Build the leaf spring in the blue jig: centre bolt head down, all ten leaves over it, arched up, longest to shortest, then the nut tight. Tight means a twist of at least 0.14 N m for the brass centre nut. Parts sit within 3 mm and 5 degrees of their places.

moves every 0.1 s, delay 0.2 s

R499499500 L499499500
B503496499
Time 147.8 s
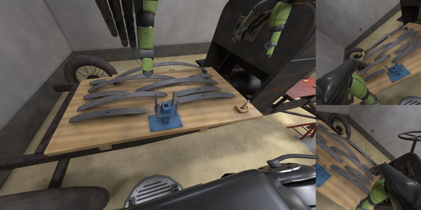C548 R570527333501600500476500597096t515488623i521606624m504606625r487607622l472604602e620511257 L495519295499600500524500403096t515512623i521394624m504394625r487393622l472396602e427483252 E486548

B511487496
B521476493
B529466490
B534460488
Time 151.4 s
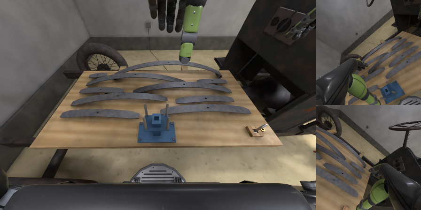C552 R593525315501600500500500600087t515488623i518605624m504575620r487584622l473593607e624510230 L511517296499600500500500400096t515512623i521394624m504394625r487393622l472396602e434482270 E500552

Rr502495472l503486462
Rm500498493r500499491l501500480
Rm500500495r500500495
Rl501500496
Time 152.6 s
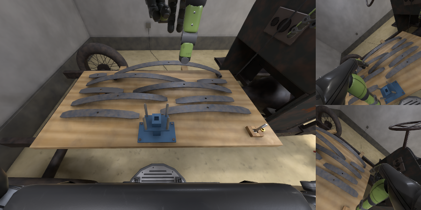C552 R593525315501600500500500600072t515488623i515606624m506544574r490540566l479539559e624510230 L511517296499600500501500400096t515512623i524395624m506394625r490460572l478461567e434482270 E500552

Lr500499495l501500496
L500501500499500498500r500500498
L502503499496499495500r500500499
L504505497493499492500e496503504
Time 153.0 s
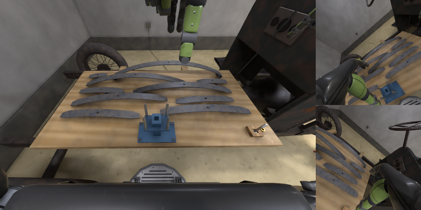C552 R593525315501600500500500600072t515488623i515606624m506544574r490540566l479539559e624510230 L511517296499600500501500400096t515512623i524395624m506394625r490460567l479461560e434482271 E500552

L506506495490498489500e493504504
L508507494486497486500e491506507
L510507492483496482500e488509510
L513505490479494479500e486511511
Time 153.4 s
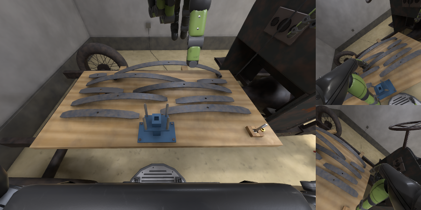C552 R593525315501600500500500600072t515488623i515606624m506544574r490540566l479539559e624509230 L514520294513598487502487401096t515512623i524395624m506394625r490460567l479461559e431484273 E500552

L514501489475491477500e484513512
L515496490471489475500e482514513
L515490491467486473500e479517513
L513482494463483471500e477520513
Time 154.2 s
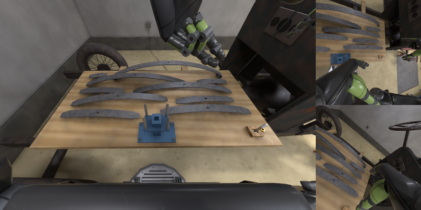C552 R593525315501600500500500600072t515488623i515606624m506544574r490540566l479539559e624510229 L530510286583521448493412453096t515512623i524395624m506394625r490460567l479461559e414499283 E500552

L483467550440474472500
L473476565436473473500
L463487575434473473500
L456498582435473473500
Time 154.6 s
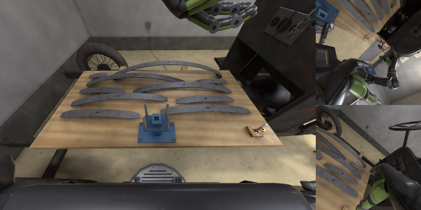C552 R593525315501600500500500600072t515488623i515606624m506544574r490540566l479539559e624510229 L526493306590456498457413526096t515512623i524395624m506394625r490460567l479461559e402512286 E500552

L450506583439472473500
L446513580444472473500
L442521575447472473500
L439526567451471473500e492510497
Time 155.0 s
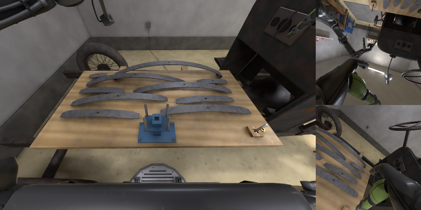C552 R593525315501600500500500600072t515488623i515606624m506544574r490540566l479539559e625510229 L506493345554463576416484552096t515512623i524395624m506394625r490460567l479461559e394522285 E500552

L438526557457471475500e495509499
L439526546461472477500
L443526535464472477500
L446528524466473478500
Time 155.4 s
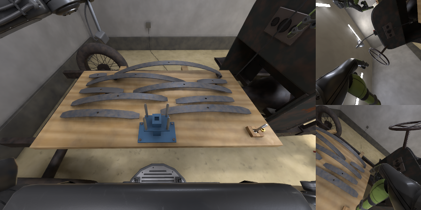C552 R593525315501600500500500600072t515488623i515606624m506544574r490540566l479539559e625510229 L475508376505523597411545494096t515512623i524395624m506394625r490460567l479461559e391525283 E500552

L450531514467474480500
L455532506469475481500
L461531498471477482500
L466529492473479484500
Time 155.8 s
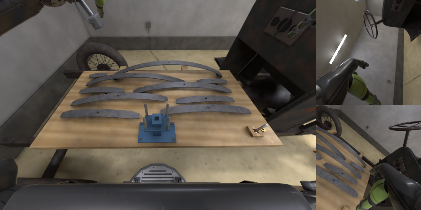C552 R593525315501600500500500600072t515488623i515606624m506544574r490540566l479539559e624510229 L454522383487565575437553443096t515512623i524395624m506394625r490460567l479461559e391526283 E500552

L472526488475481486500
L477523485477482488500
L481520483480484490500
L485516483482487491500
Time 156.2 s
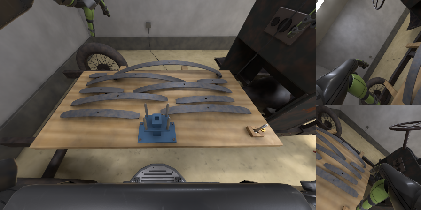C552 R593525315501600500500500600072t515488623i515606624m506544574r490540566l479539559e625510229 L440536378488592538471534410096t515512623i524395624m506394625r490460567l479461559e391526283 E500552

L488512484484489492500
L491509486487490494500
L494507488489492496500
L495505491492495497500
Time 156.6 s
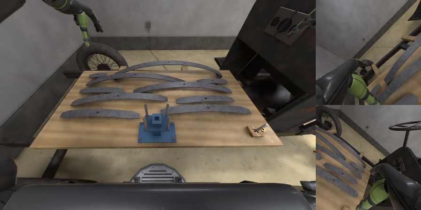C552 R593525315501600500500500600072t515488623i515606624m506544574r490540566l479539559e625510229 L434544369497600509495509401096t515512623i524395624m506394625r490460567l479461559e391526283 E500552

L497503493495497498500
L498501496497498499500
hold
hold
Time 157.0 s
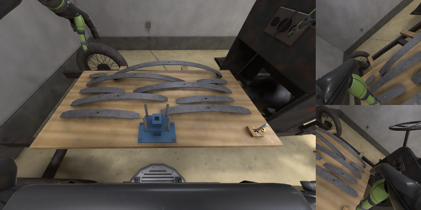C552 R593525315501600500500500600072t515488623i515606624m506544574r490540566l479539559e625510229 L433546366500600500501500400096t515512623i524395624m506394625r490460567l479461559e391525283 E500552

hold
hold
L499498499
hold
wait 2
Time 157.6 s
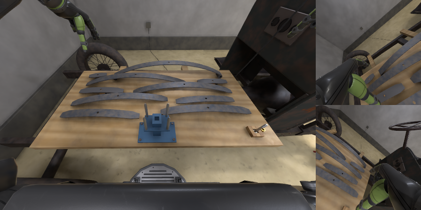C552 R593525315501600500500500600072t515488623i515606624m506544574r490540566l479539559e625510229 L433546366500600500501500400096t515512623i524395624m506394625r490460567l479461559e391525283 E500552

R500504496500505500500t500509502i500491502 L499499498t500491501i500512501m500509500
R501510492500510500500t500512501i500489501 Lt500488501i500515501m500512500
R502518485500516500500t500512501i500487501 Lt500487501i500513500m500512500
R504527480500520500500t500511500i500489500 Lt500488500i500504500m500512500
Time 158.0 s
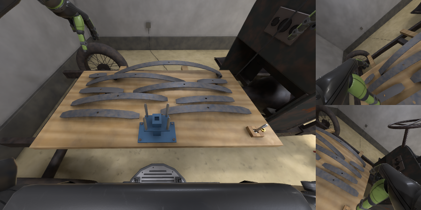C552 R594528313501600500507500600060t515495625i515597626m506544574r490540566l479539559e625510228 L433546366500600500501500400086t515504624i524406626m506402625r490460567l479461559e391525283 E500552

R508536478500518500500t500511500i500487500 Lt500494500i500505500m500505500
R511540478500511500500t500511500i500488500 Lt500495500m500505500
R512536483500500500500t500511500i500489500e514541488 Lt500496500r500500499
R511531488499491500500t500510500i500495500e505527478 Lt500486500i499506500m500506499r500500497l500500498
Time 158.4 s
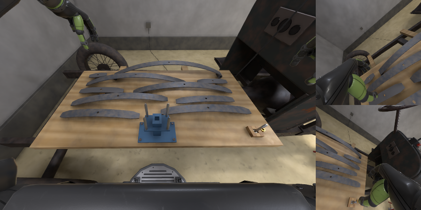C552 R598543305500600501532499595039t515509625i516582625m506544574r490540566l479539559e630523222 L433546366500600500501500400067t515494624i524413625m506411625r490460567l479461559e391525283 E500552

R511528490499487500500t500498500i500499500e496512468 Lt500499500i499500500m500501500r500500499l500501500
R512527490500482499500t500507499i500490499m500500499r500500499l500500499e493510466 Lt500503500i500499500l500500501
R514527492500477499500t500502500i500498500m500499500l500499500 Lr500500501
R515528494500475500500t500504500l500500501
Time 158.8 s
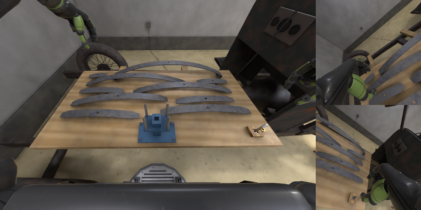C552 R604558300500600500508500600026t515517624i516572625m506544574r490540566l479539559e630532210 L433546366500600500501500400061t515491625i523415625m506414625r490460565l479461559e391526283 E500552

R515530495500475500500m500500501l500500501
R514535495501476500500
R513539495500477499500r500500501
R510540496500482499500
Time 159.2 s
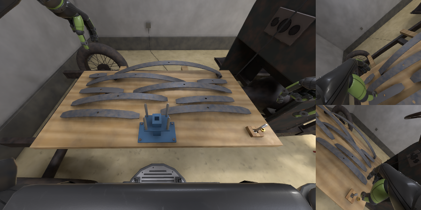C552 R609571298499600500475500597025t515519625i516575626m506543574r490540566l479539560e628537202 L433546366500600500501500400063t515492624i524414625m506414625r490460566l479461560e391525283 E500552

R506540497500487500500
R503533498500493500500
R501524499500497499500
R500512499
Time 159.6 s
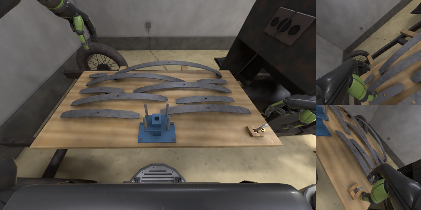C552 R613589297499600500455500589025t515519625i516575626m506544574r490540566l479539560e628540202 L432546366500600500501500400063t515492624i524414625m506414625r490460566l479461560e391525283 E500552

R499503499
hold
hold
hold
hold
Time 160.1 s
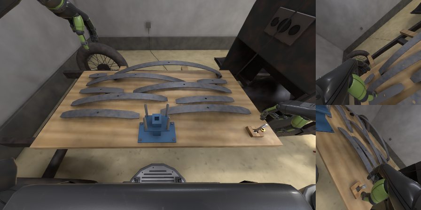C552 R613591296500600500455500589025t515519625i516575626m506544574r490540566l479539560e628539202 L433546366500600500501500400063t515492624i524414625m506414625r490460566l479461560e391525283 E500552

hold
R499498500
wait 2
R500500501500510500500t500506500i500495500
R500503502500520500500e496493493
R500507501500526500500t500505500i500495500
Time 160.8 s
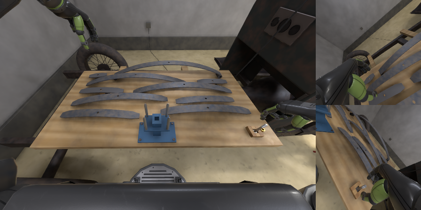C552 R613591297500600500460500592024t515520625i516574626m506543574r490540566l479539560e628539201 L433546366500600500501500400063t515492624i524414625m506414625r490460566l479461560e391525283 E500552

R501511501500528501500t499505500i499495500
R501513501501524500500t499505500i499495500
R500513501501516500500t500505500i500494500
R499510500500508500500t500505500i500494500
